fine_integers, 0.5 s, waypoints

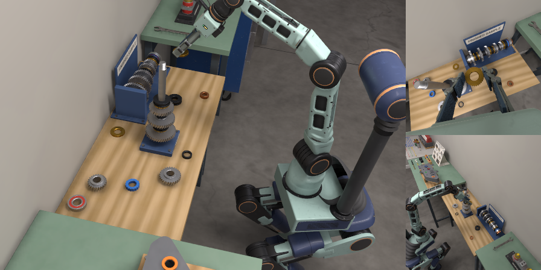R 486 -272 337, 52 -26 -82, -45 -89 0, 51. Base. Camera 639 1014 1136, -15 -72 -68, -99 12 9
48590,-27231,33667,27892,-6575,8897,5090,0,0,0

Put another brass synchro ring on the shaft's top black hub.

53552,-18719,39135,28828,-4142,9253,4238,8,-5,-1
